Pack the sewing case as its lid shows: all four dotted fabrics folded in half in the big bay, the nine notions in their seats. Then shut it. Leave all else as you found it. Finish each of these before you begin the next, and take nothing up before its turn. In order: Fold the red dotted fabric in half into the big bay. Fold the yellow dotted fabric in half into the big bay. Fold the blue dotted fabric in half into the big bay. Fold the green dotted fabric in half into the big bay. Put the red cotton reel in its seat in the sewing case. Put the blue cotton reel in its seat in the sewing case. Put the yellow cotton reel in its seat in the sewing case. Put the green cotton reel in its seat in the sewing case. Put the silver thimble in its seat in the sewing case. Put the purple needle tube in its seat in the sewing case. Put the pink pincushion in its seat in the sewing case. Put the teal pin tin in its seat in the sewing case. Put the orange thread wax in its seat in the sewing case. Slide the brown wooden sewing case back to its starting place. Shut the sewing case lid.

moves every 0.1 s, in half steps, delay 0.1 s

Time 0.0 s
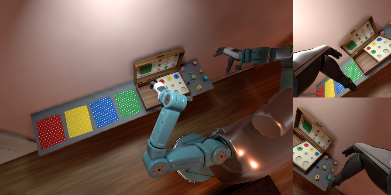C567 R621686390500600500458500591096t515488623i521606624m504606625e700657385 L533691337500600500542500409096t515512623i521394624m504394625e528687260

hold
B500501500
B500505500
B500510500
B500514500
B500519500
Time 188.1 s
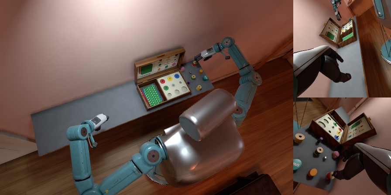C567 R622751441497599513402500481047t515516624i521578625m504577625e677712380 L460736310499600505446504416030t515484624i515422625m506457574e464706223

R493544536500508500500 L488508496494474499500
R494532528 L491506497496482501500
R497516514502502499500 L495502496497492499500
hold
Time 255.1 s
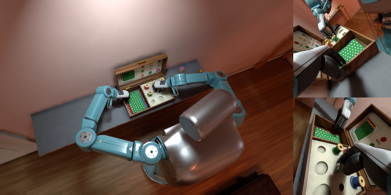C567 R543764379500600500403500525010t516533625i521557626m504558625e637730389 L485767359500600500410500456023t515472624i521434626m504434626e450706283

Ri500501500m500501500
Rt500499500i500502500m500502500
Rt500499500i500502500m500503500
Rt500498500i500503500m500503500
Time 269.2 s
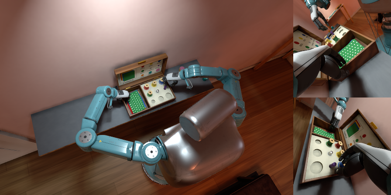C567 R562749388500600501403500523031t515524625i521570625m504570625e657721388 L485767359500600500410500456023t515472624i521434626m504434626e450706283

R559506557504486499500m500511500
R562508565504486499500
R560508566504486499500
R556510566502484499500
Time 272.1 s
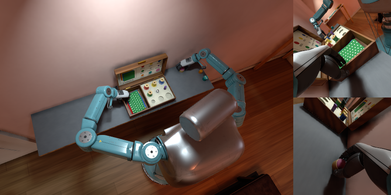C567 R594776436499600507401500490038t515521624i521573626m504573625e664726384 L485767359500600500410500456023t515472624i521434626m504434626e450706283

hold
Rt501511498i500492498m500495499
Ri499492499
Rt500510498
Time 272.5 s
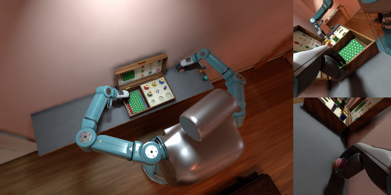C567 R594777436499600507401500490036t516522624i521573625m504573625e664726384 L485767359500600500410500456023t515472624i521434626m504434626e450706283

hold
hold
R500486500
R501472497
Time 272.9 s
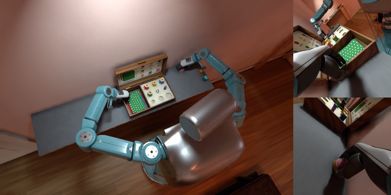C567 R594776435499600507401500490036t515522624i521572625m504573625e664726384 L485767360500600500410500456023t515472624i521434626m504434626e450706283

R502456492
R503450486
R500452478
R496458469500502500500
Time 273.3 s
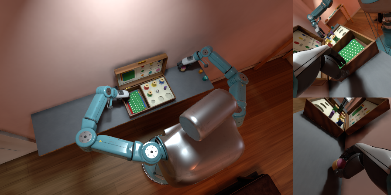C567 R594767433499600507401500490036t515522624i521572625m504573625e666723384 L485767360500600500410500456023t515472624i521434626m504434626e450706283

R490460452500506500500
R483462434500510500500
R478466419500512500500
R473468408498514501500
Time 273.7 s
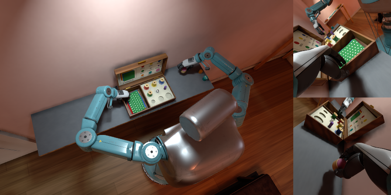C567 R591758420500600508400500496036t515522624i521572625m504573625e674719381 L485767359500600500410500456023t515472624i521434626m504434626e450706283

R466472401498516501500e522482490
R462476398498518501500
R457480402498518501500
R454488405498518501500
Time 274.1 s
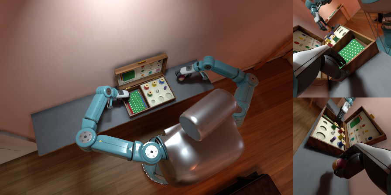C567 R583753399501600508400500508036t515522624i521572625m504573625e676717380 L485767359500600500410500456023t515472624i521434626m504434626e450706283

R449494409498518501500
R444498412498518501500
R438502417498520501500
R438504424498518501500
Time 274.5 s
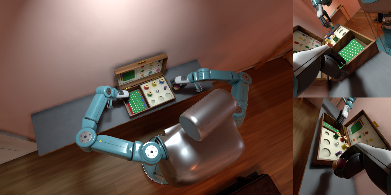C567 R572753380501600507402500522036t515522624i521572625m504573625e665722385 L485766359500600500410500456023t515472624i521434626m504434626e450706283

R451506444500512500500
R467512469500506500500
R481522486
R488532493
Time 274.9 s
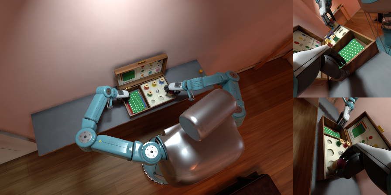C567 R564755372502600507404500527036t515522624i521572625m504573625e653727387 L485766360500600500410500456023t515472624i521434626m504434626e450706283

R494532499
R497528499
hold
R500506500
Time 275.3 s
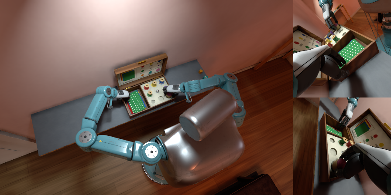C567 R563761372501600507404500527036t515522624i521572625m504573625e653730386 L485767360500600500410500456023t515472624i521434626m504434626e450706283

hold
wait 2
R500500500500502500500
hold
R500502500
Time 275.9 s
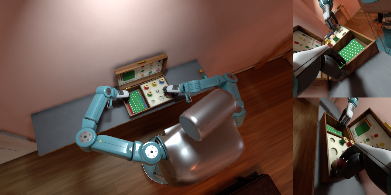C567 R563761372501600507404499528036t515522624i521572625m504573625e653730386 L485767359500600500410500456023t515472624i521434626m504434626e450706283

hold
R498506501
R498508501
R500510500
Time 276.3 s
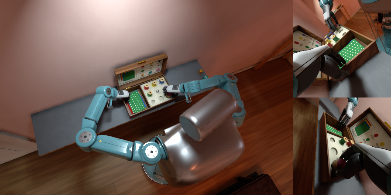C567 R563762372501600507404499528036t515522624i521572625m504573625e653730386 L485767359500600500410500456023t515472624i521434626m504434626e450706283

R502510499
R500508500t499510498
R500506500
R500504500
